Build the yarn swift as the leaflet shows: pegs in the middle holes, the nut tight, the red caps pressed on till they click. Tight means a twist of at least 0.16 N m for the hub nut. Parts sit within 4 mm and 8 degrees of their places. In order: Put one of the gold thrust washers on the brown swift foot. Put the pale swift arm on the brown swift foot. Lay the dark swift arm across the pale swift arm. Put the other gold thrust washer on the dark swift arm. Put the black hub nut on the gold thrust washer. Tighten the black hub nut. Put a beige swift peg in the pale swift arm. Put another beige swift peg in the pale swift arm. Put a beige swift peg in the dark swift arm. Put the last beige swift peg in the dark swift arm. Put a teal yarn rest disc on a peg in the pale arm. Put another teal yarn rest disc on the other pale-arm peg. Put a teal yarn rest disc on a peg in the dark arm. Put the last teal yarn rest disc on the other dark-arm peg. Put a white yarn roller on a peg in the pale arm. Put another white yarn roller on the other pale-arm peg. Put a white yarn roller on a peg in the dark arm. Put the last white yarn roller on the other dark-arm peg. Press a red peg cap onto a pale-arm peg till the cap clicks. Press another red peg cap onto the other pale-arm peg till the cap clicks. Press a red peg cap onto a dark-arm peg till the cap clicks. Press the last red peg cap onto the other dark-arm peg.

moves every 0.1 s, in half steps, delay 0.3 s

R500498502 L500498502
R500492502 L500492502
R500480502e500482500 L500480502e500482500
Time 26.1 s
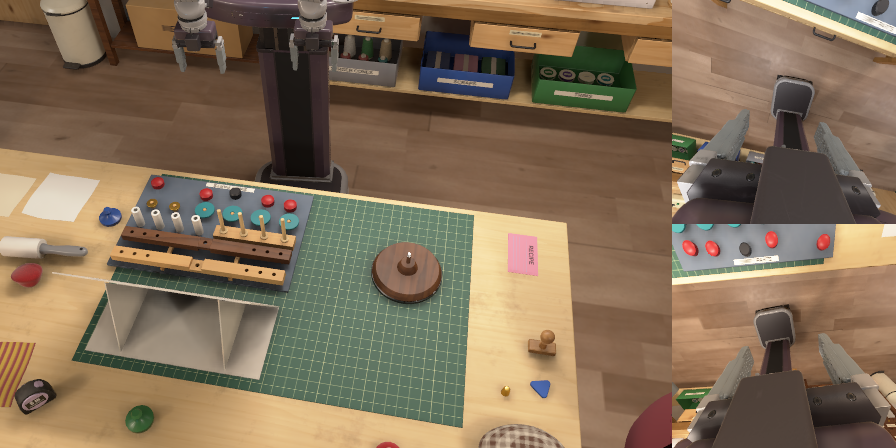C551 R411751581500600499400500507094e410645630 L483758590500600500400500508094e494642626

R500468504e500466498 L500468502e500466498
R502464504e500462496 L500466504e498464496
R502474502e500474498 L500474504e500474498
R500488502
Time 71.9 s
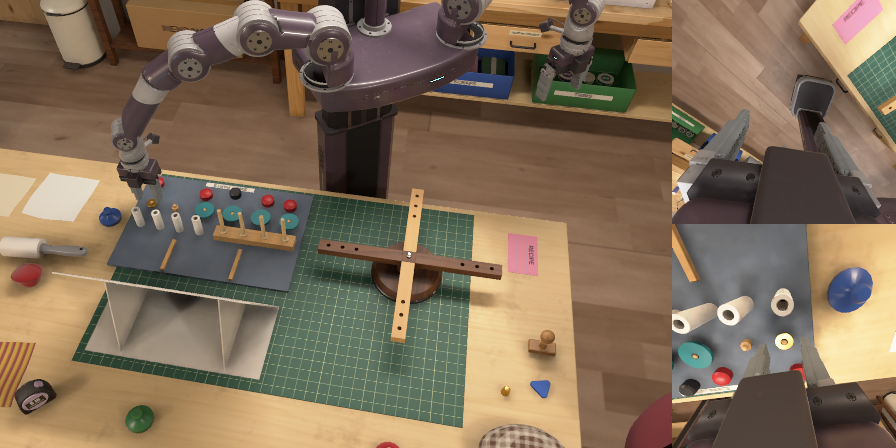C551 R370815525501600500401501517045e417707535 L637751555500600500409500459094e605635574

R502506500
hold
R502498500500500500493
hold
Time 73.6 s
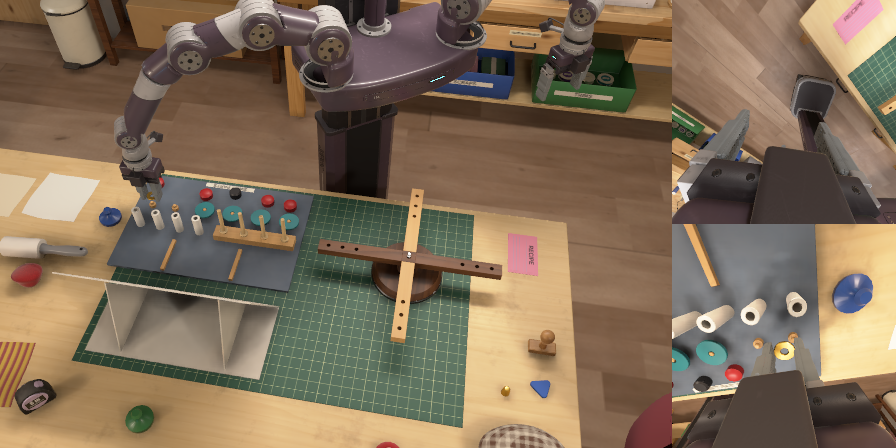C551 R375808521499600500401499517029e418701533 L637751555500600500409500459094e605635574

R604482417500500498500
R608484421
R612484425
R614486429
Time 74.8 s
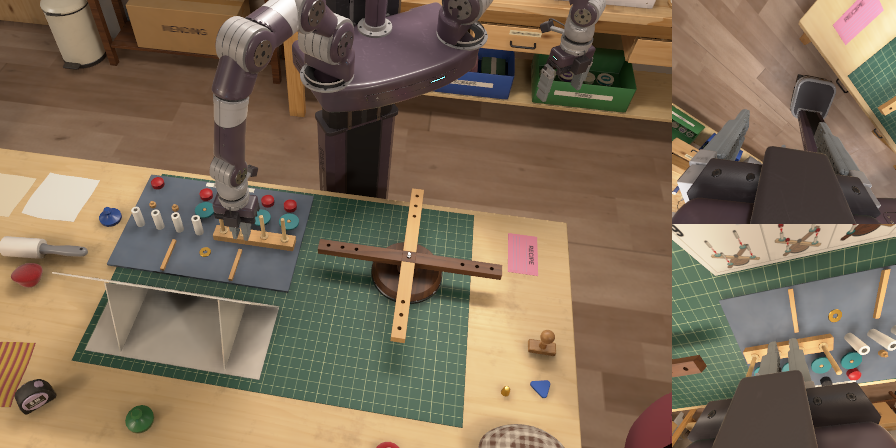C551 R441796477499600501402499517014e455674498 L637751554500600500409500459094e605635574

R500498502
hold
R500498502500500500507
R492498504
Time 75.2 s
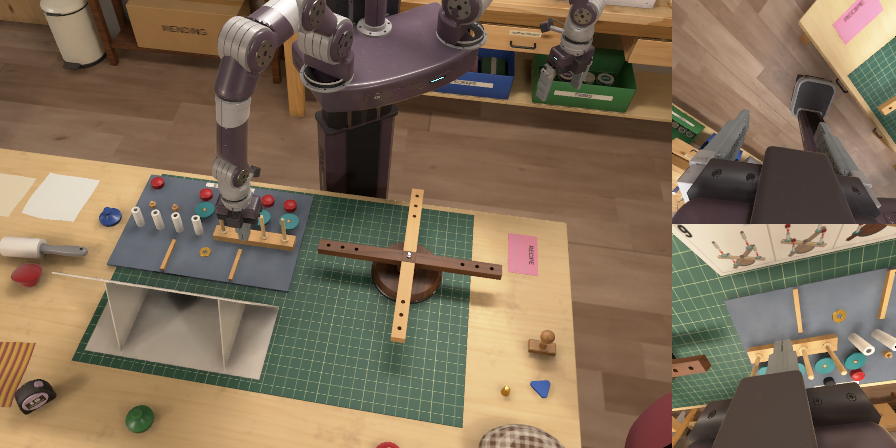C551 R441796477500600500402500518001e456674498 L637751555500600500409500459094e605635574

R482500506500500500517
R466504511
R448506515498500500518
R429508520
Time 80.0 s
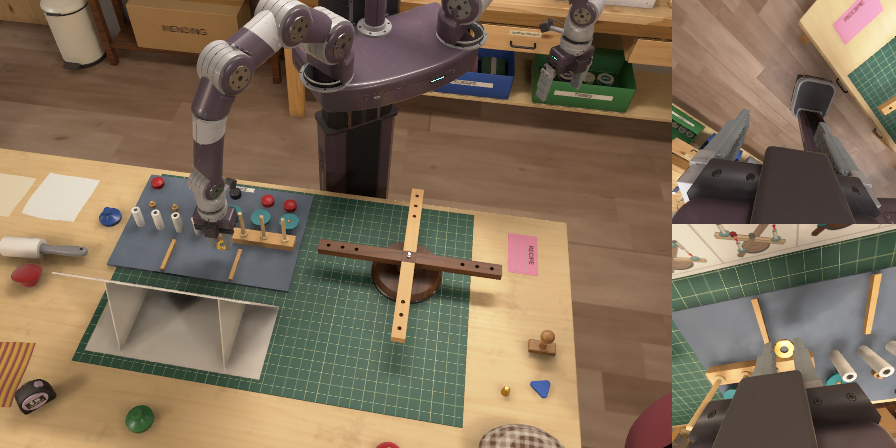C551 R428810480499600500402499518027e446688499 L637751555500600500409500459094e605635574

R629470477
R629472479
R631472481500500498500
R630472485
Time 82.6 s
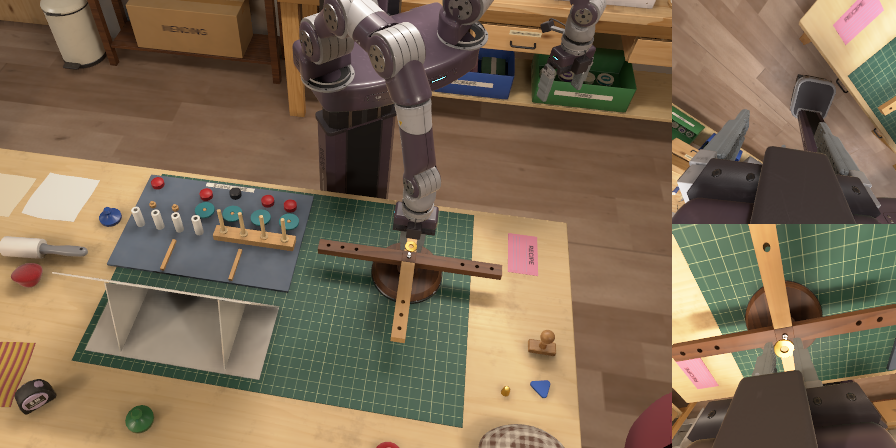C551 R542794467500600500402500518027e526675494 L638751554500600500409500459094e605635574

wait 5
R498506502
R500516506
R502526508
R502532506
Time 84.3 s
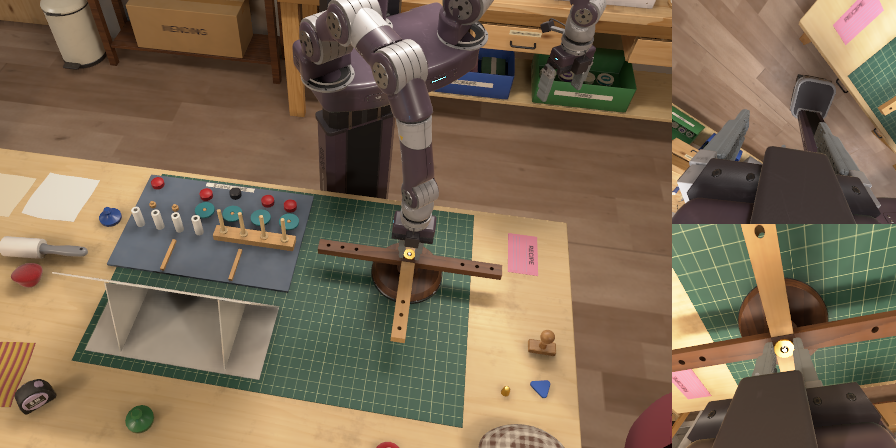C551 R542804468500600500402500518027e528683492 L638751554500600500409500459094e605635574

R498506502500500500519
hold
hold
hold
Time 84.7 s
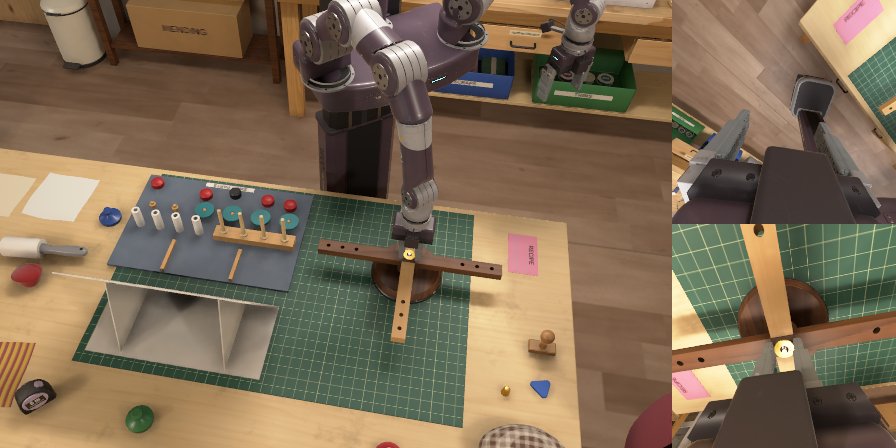C551 R542805468500600500402500518030e528683492 L638751555500600500409500459094e605635574

hold
R498492502
R496482500
R486466500
R472458497
R444460495
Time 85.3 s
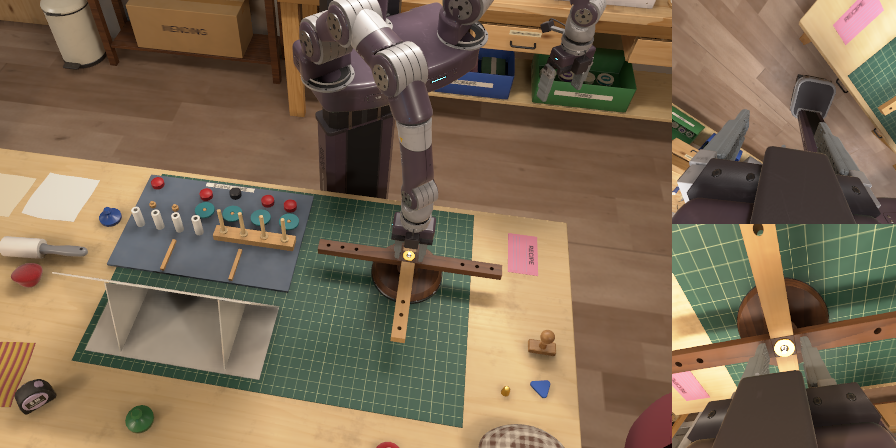C551 R542805468500600500402500518046e528683492 L638751554500600500409500459094e605635574

R416468492
R392478489
R378488487500500500500
R372494491
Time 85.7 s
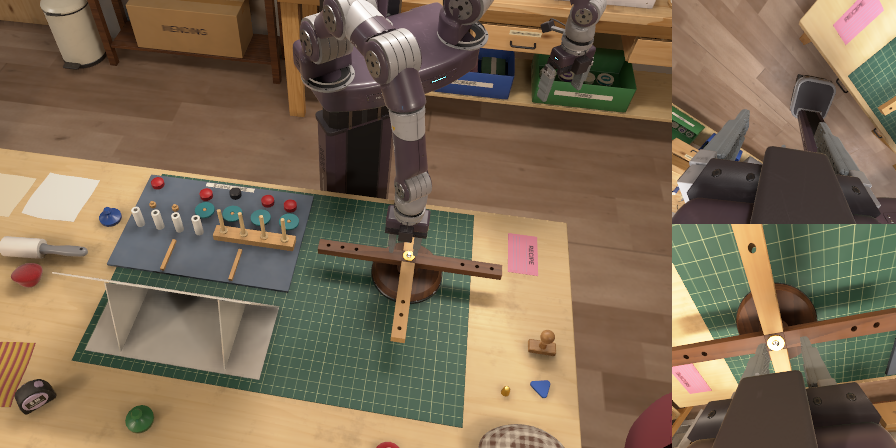C551 R536797467500600500402500518046e523676492 L638751555500600500409500459094e605635574

R370496495
R372498505
R374496515
R373496527500500502500
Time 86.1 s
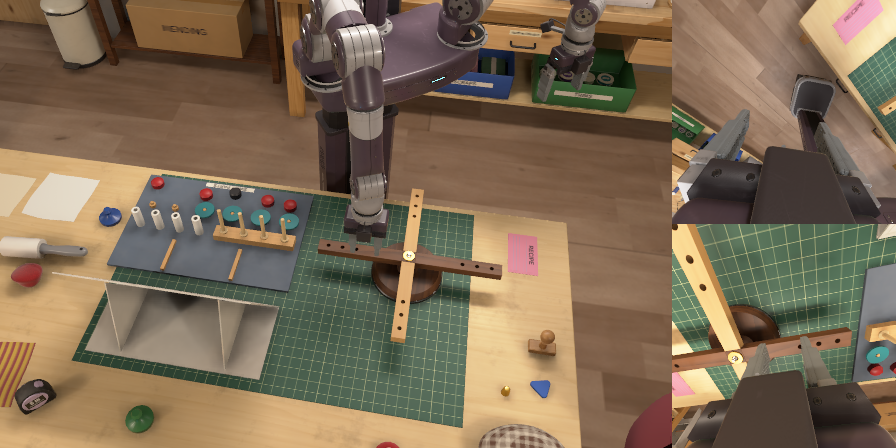C551 R511794464501600500402501517046e506672489 L637751554500600500409500459094e605635574

R375498537
R381498549
R386496561
R394496575
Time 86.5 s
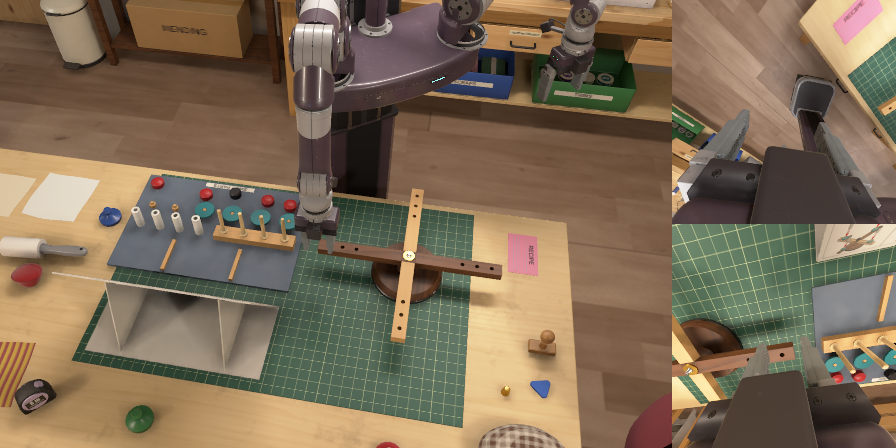C551 R484793467501600500402501518046e486670489 L637751554500600500409500459094e605635574

R402498585
R411498596
R419498602
R429496606500500500500e434494574
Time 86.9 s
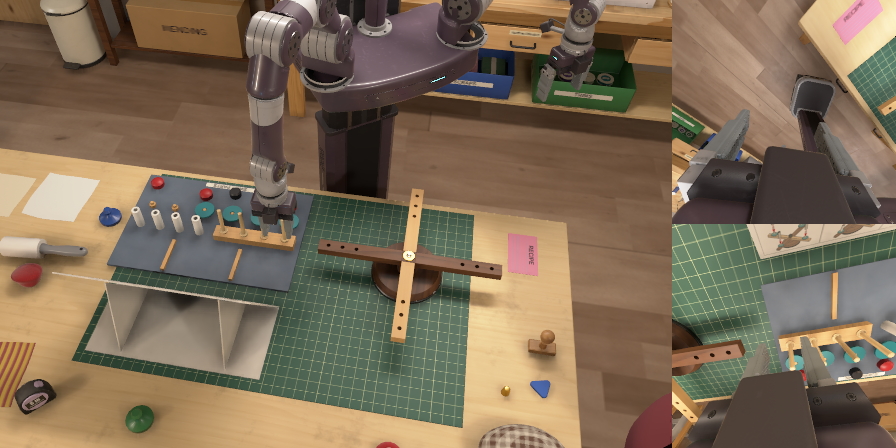C551 R456793481501600499402501517046e463668499 L637751554500600500409500459094e605635574

R437496610e442496582
R443500615e454500593 Le500500502
R449506619e458508593 Le502500500
R455520607e462520583 Le502500500
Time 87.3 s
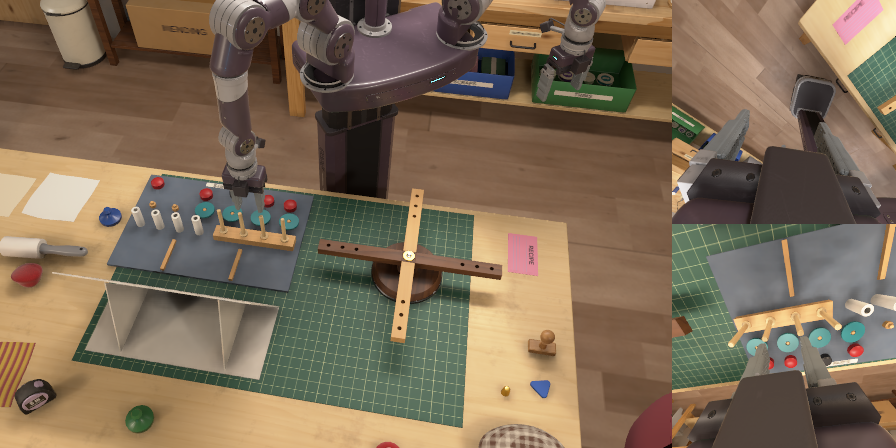C551 R441793500500600499402501517046e451667510 L637751554500600500409500459094e605635574

R462532593e468534571 Le502500500
R472544567e479546553 Le502500500
R483550542
R491548520
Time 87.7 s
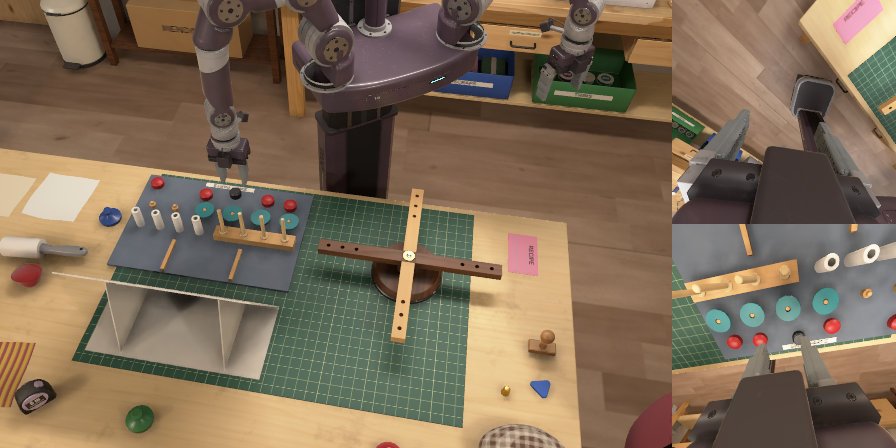C551 R430794524500600499402501517046e442669529 L637751555500600500409500459094e605635574

R498538506
R500526502
R502514500
R502506500e518510504 Le502500500
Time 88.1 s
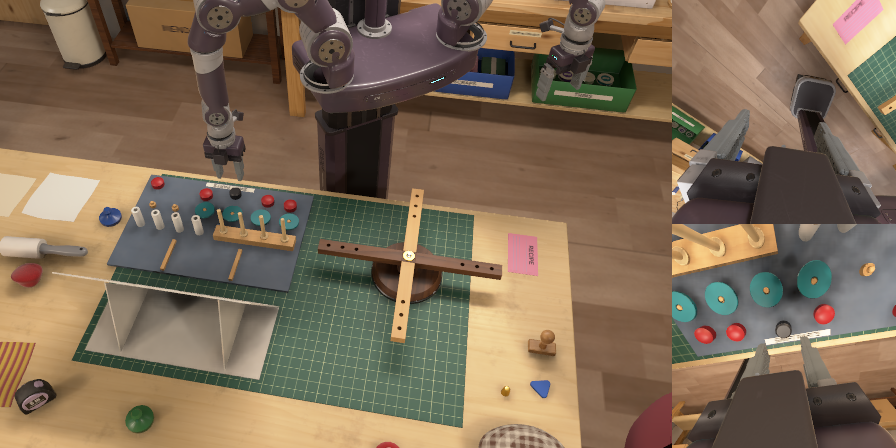C551 R425804534500600500402500517046e437679537 L637751555500600500409500459094e605635574

hold
hold
hold
hold
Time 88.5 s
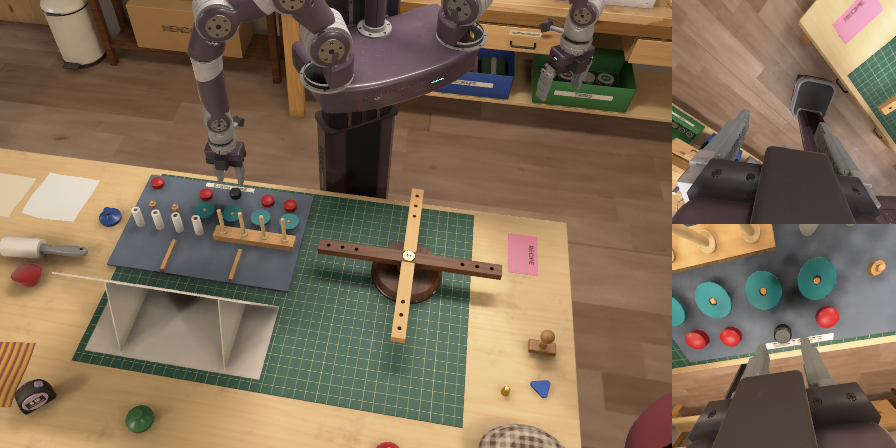C551 R425809534500600500402500517046e437683537 L637750555500600500409500459094e605635574

hold
hold
hold
R504498500
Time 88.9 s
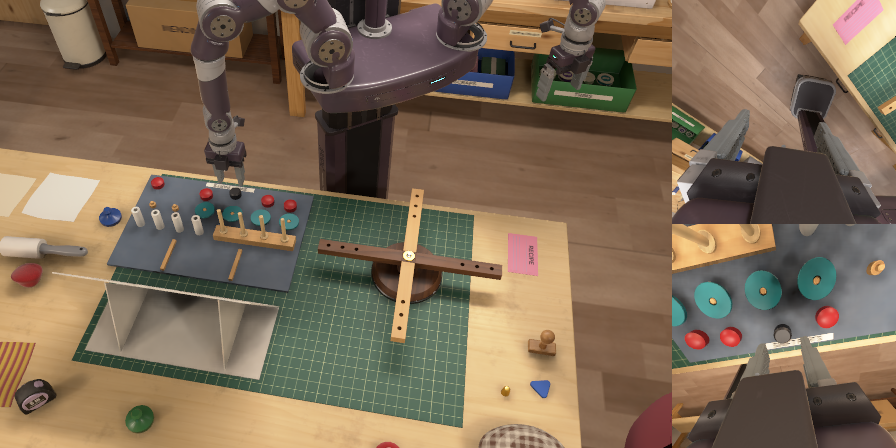C551 R425809534500600500402500517046e438683537 L637751555500600500409500459094e605635574

hold
hold
hold
R502508500
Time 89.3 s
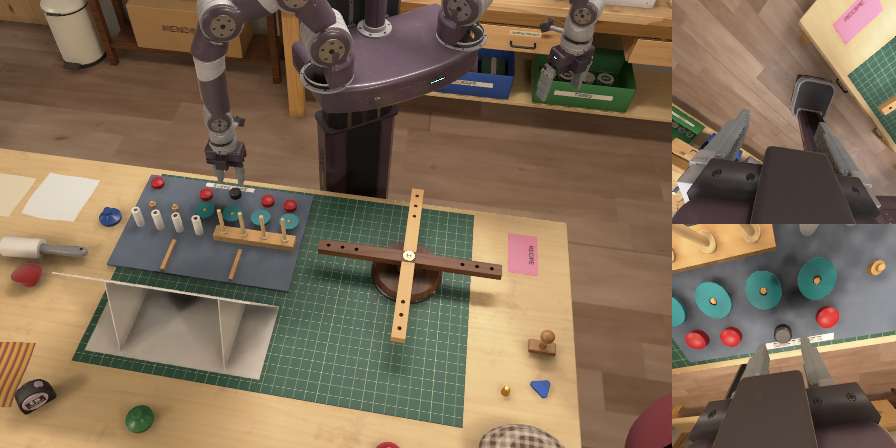C551 R426808534500600500402500517046e438683537 L637751555500600500409500459094e605635574

R502520500e502522500 Le502500500
R504534502e504536502 Le504500500
R506546502e504546502 Le504500500
R504546502e506546502 Le504500500
R502536500e508538502 Le504500500
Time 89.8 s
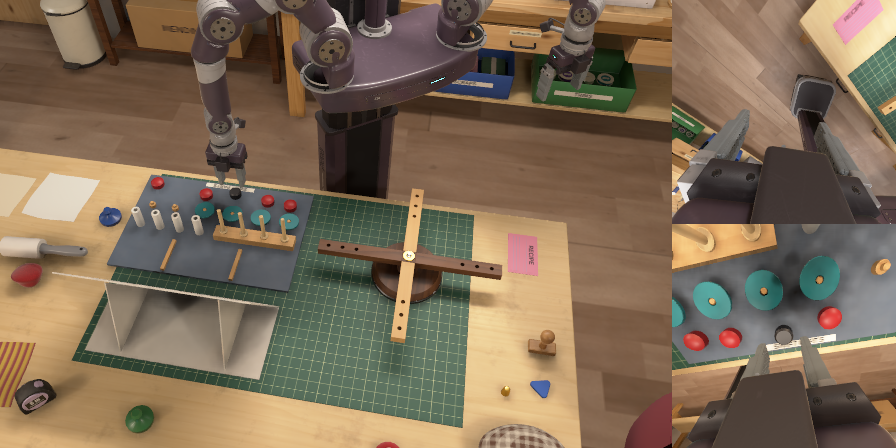C551 R426811534500600500402500517046e438685537 L637751555500600500409500459094e605635574

R500524500e508526502 Le504500500
R500516500500500502460
R502506502500500502460
R502500500500500500468
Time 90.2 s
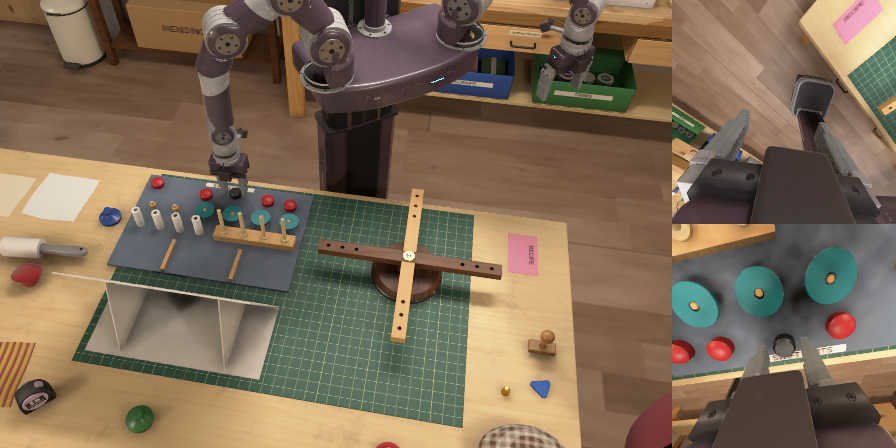C551 R426820534500600500402500517046e439694537 L637751555500600500409500459094e606635574

hold
R500498500
R500492500
R500480500
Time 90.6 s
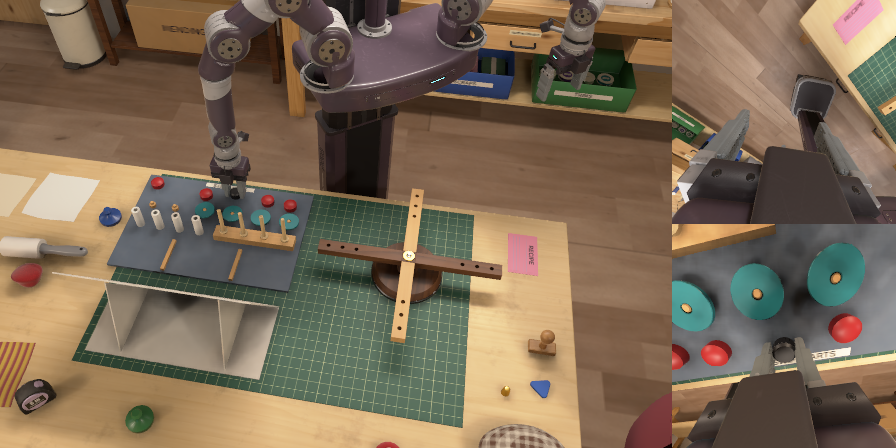C551 R426822534500600500402500518031e439697537 L637751555500600500409500459094e606634574

R502460500
R504440496500498500500
R508422486500492500500
R517408470500486498500
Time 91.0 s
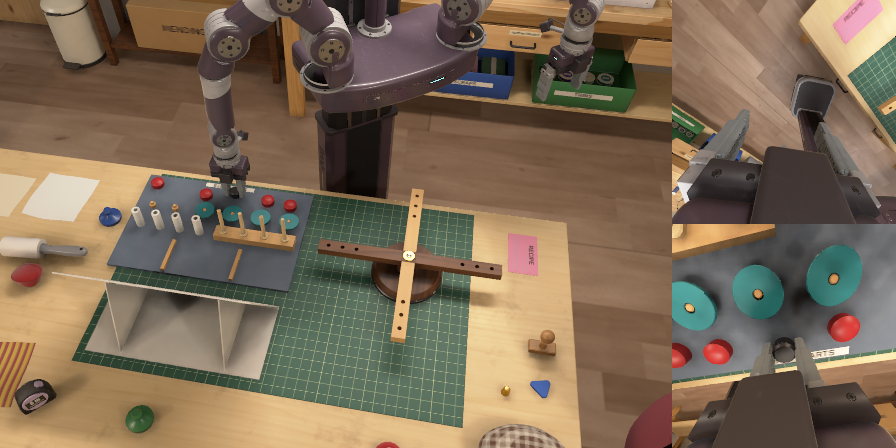C551 R426820534500600500402500518031e440695537 L637751555500600500409500459094e606634574

R529412445500476498500
R542424421500466498500
R551450401500456498500
R557472387498450498500
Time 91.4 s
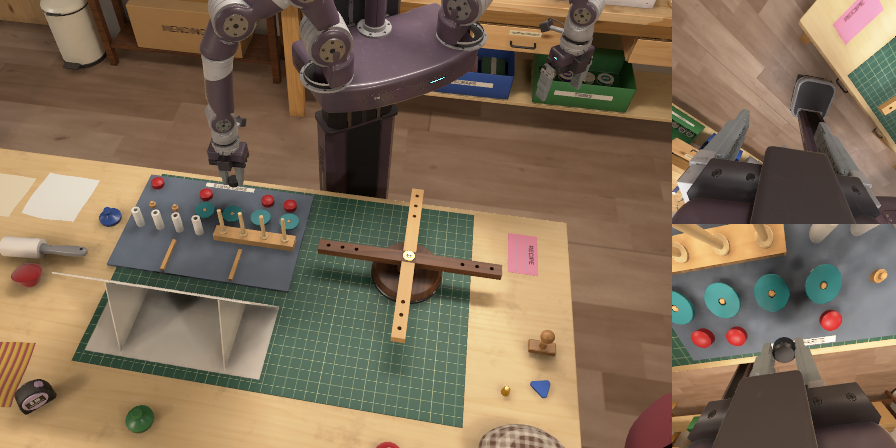C551 R428805531499600500401499512031e445680536 L637751555500600500409500459094e606634574

R565484384498446498500
R573490386498444498500
R581490394498442496500
R589490400498440496500
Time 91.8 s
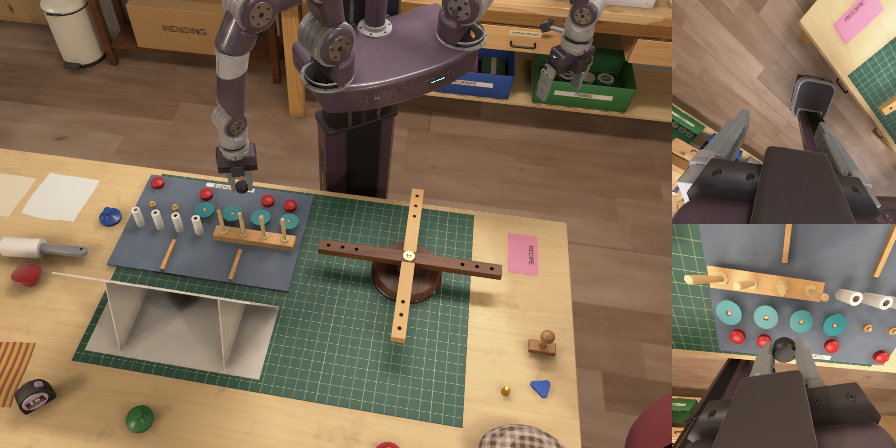C551 R440793508499600501403499477031e460669520 L637751555500600500409500459094e606634574

R598490409498438496500
R604490417498438498500
R612490429498438498500
R620488439498436496500
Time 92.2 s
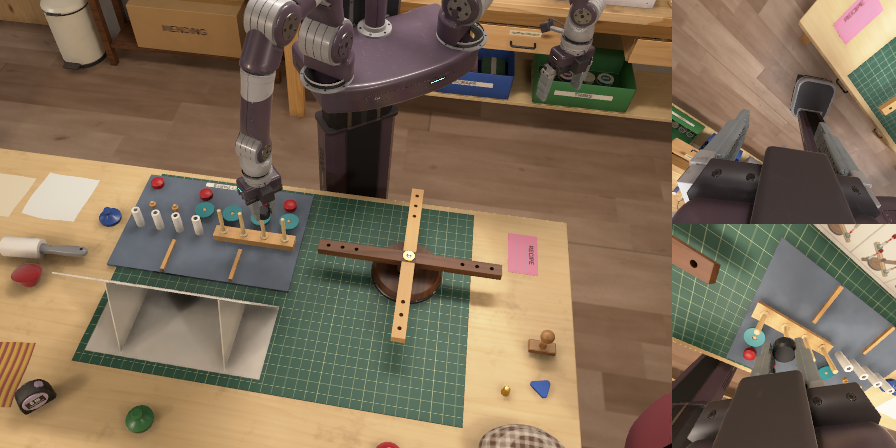C551 R455791488499600501418500443031e469669510 L637751554500600500409500459094e606634574

R625490455498438496500
R629490463498438496500
R631490477500440496500
R632490487500442496500
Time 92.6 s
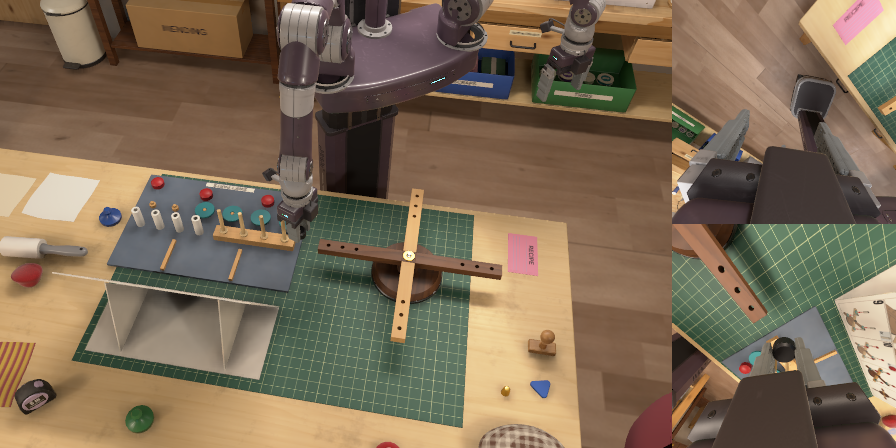C551 R479789472498600501452500412031e485669503 L637751554500600500409500459094e606634574

R634490498500444498500
R632492505500446498500
R622496507500450496500
R608502509500456496500
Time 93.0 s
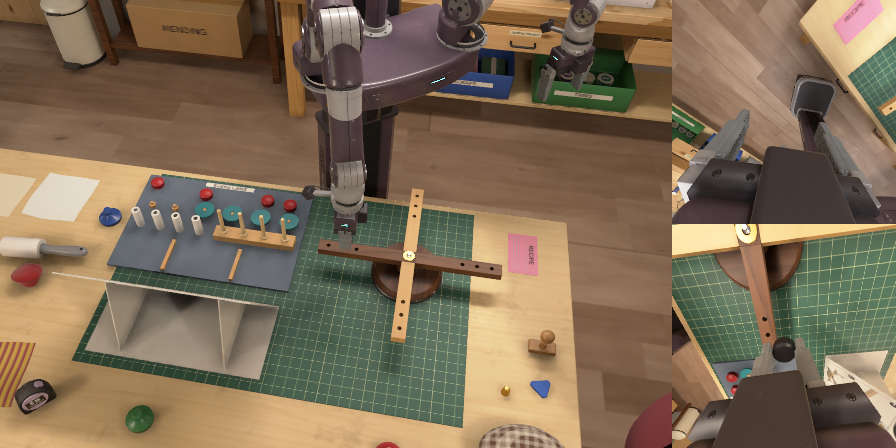C551 R507787466499600500495500400031e502670501 L637751554500600500409500459094e606634574

R590510508500464496500
R570516506500474498500
R542526505500484498500
R520530503500490498500
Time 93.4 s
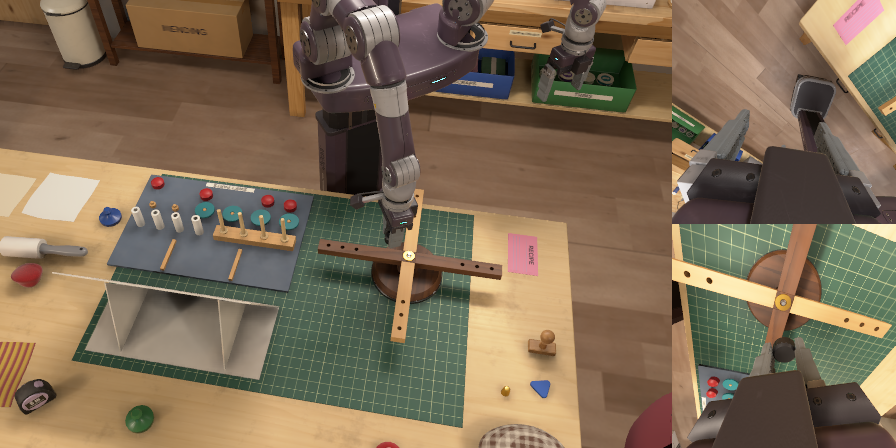C551 R533786467499600500531500405031e517671502 L638751555500600500409500459094e606634574

R506524502
R500516502
R498508502
hold
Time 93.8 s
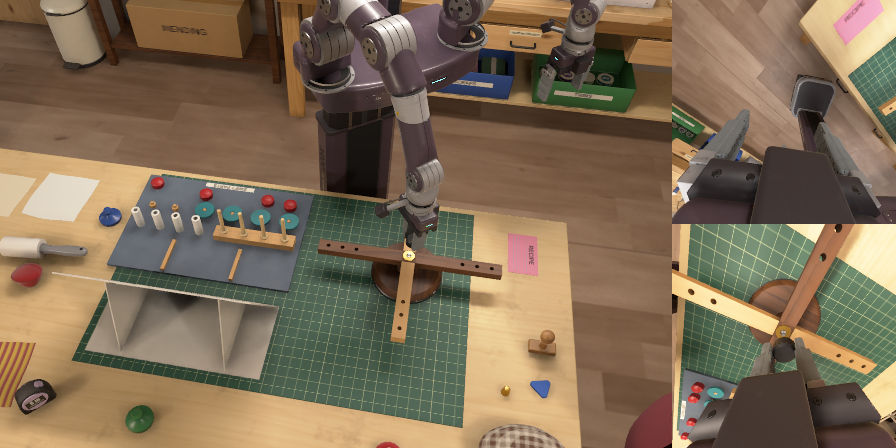C551 R543792468499600500544500410031e523677501 L638751554500600500409500459094e606634574

hold
hold
hold
R498498502
R496498502
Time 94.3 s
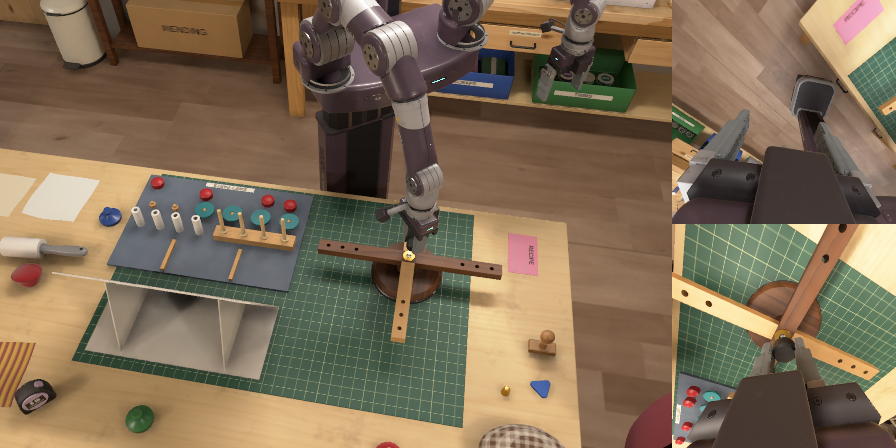C551 R544794468500600500545500411031e524679501 L638751555500600500409500459094e606634574

hold
R496498502
hold
R498498502
hold
R498506502
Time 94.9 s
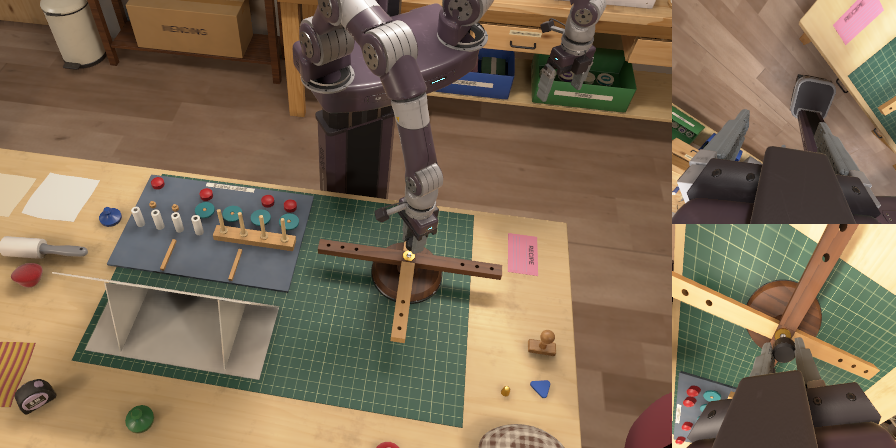C551 R543794468500600500545500410031e524678501 L638751554500600500409500459094e606634574

R496514502
R494524502
R494530502
R494526502
R496520502
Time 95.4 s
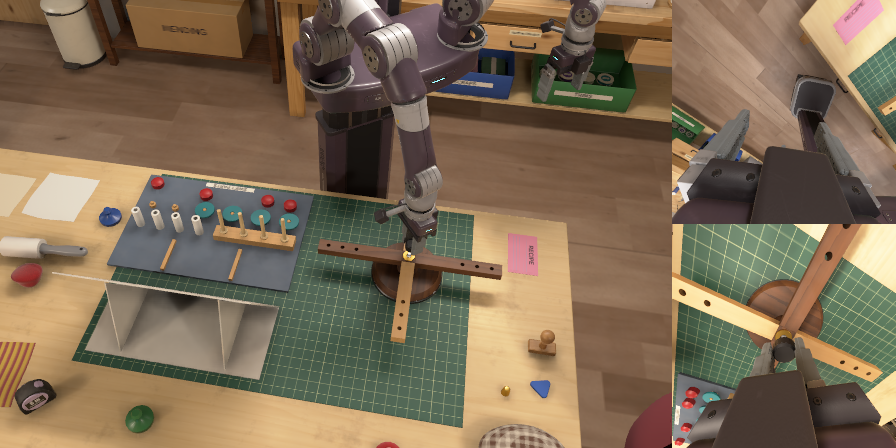C551 R543796468500600500545500411031e524680500 L638751555500600500409500459094e606634574

R498514502
R500510502
hold
hold
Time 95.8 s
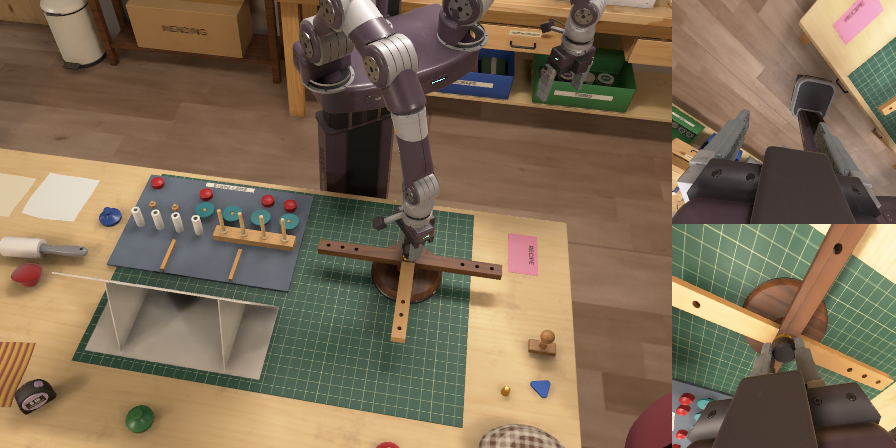C551 R542802468500600500545500410031e524684499 L638751554500600500409500459094e606634574

hold
hold
R498504502500530500500
R498504502500564500500
R500504502500588500500
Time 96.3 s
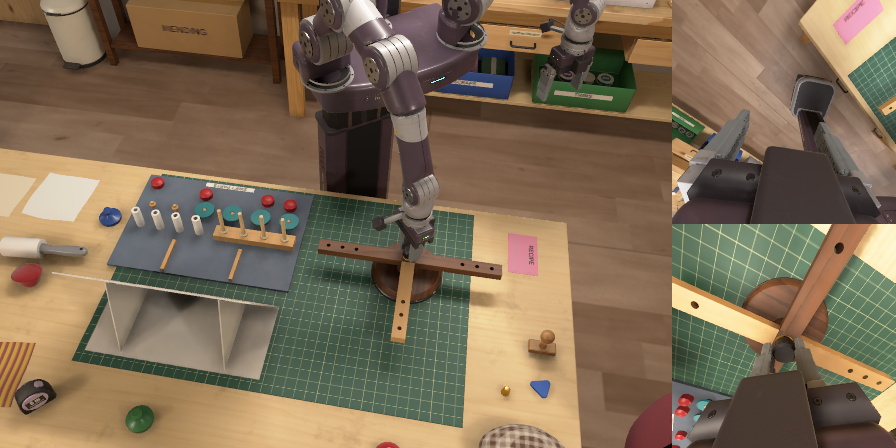C551 R542802468500600500545500410031e525685498 L637751555500600500409500459094e606634574

R500504502498602500500
R500504502498610500500
R500504502500612500500
R500504502500612500500
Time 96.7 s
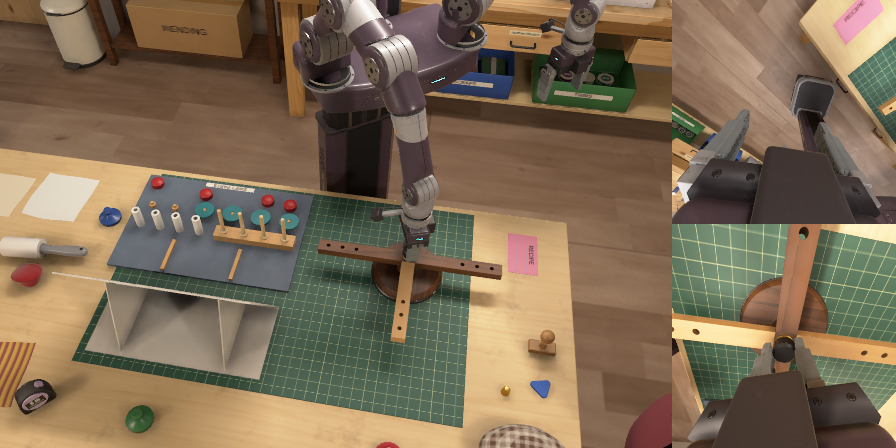C551 R542802468500600500506500400031e525685498 L637751555500600500409500459094e606634574

R500504502500612500500
R500504502500612500500
R500504502498610500500
R500504502498612500500
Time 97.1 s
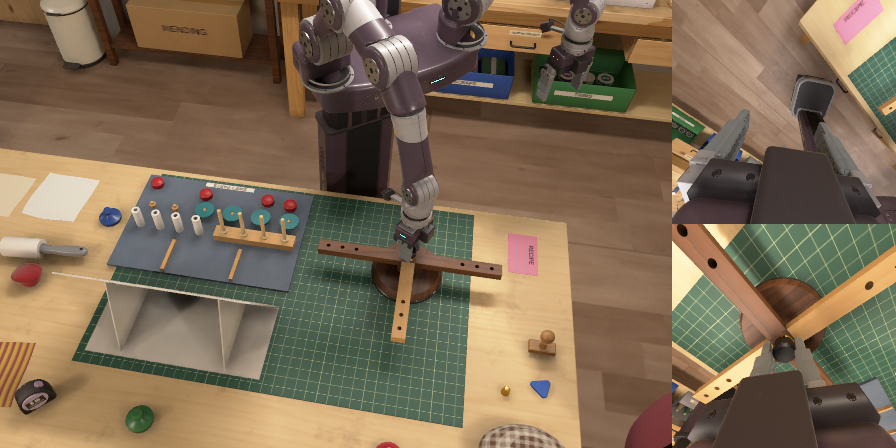C551 R542802468500600500431500428031e525685498 L637751555500600500409500459094e606634574

R500504504500612500500
R500504504500612500500
R500504504500612500500
R500504502500614500500e498508504 Le500500498
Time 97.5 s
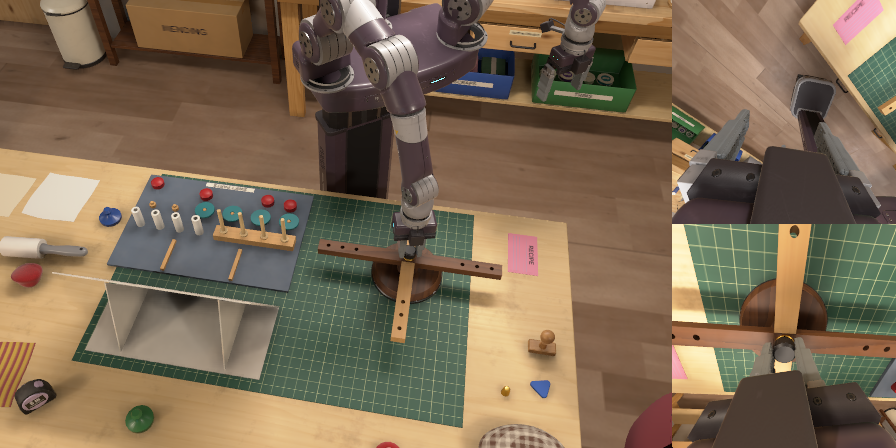C551 R542802468500600499400500502031e525685498 L637751555500600500409500459094e606634574

R500504502500612500500
R502504502500612500500
R502504502500614500500
R502502502500612500500
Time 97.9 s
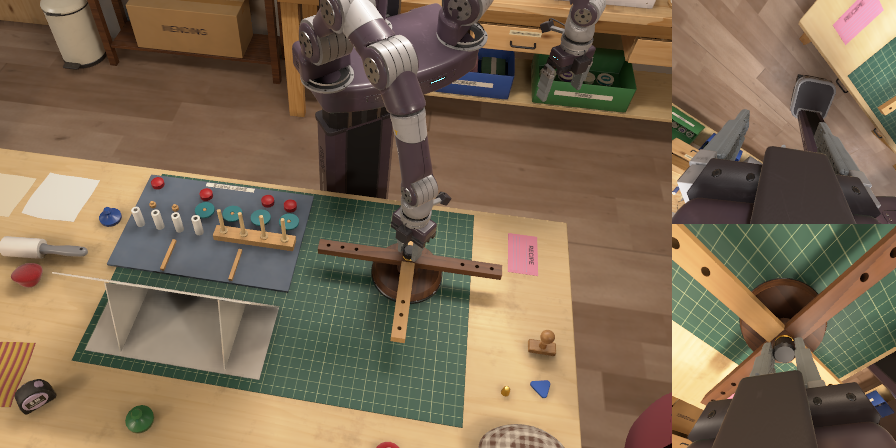C551 R542802468500600500434500575031e524685498 L637751555500600500409500459094e606634574

R502502502500608500500
R502502502500596500500
R502502502500578500500
R502502502500544500500
